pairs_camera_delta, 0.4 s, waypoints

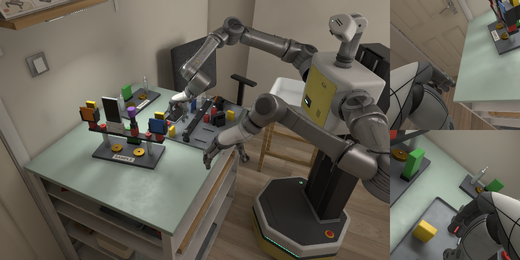R -80 -62 1359, 1 79 61, -91 -25 33, 28, tips 15 29 134, 25 72 136, 7 73 136, -11 44 71. L 102 97 924, 0 79 61, 99 -7 9, 104, tips 9 10 133, 25 -112 135, 6 -113 135, -11 -113 131. Base. Camera 872, 0 -79 -61

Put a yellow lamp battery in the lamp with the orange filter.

R: position x=-32 y=+31 z=-20 rotation rx=-0.2 ry=+0.6 rz=+0.9 grip=+1 thumb thumb_x=+0 thumb_y=+0 thumb_z=+0 ring ring_x=+0 ring_y=+0 ring_z=-1 | L: position x=+0 y=+0 z=+0 | base forward=+0 left=+0 turn_left=+0.0
